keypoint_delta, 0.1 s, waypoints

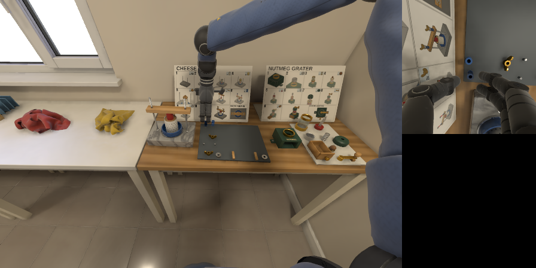R 24 458 639, 0 100 0, -6 0 -100, 36, tips 0 -30 177, 15 29 178, -15 28 178. Base. Head -6 42. Camera 1349, 0 68 74, 100 0 0

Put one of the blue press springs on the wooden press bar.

R500518500499500490501500510t500506500i500496500m500496500 B500501500 E502497
